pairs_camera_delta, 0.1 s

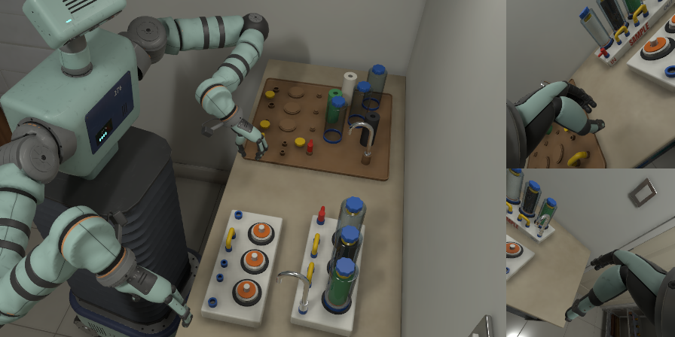R -157 237 837, 0 67 74, 93 28 -26, 81, tips 13 -10 103, 18 89 104, 3 90 105. L -7 -38 1341, 0 68 74, -98 -15 15, 25, tips 13 -21 105, 18 -58 105, 3 -58 105. Base. Camera 1906, 0 -67 -74

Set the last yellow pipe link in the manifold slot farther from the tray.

R: position x=+0 y=-1 z=+0 | L: position x=+7 y=-24 z=+22 rotation rx=+0.4 ry=-0.1 rz=-0.1 thumb thumb_x=+0 thumb_y=-1 thumb_z=+0 index index_x=+0 index_y=+0 index_z=+0 middle middle_x=+0 middle_y=+0 middle_z=+0 | base forward=+0 left=+0 turn_left=+0.0
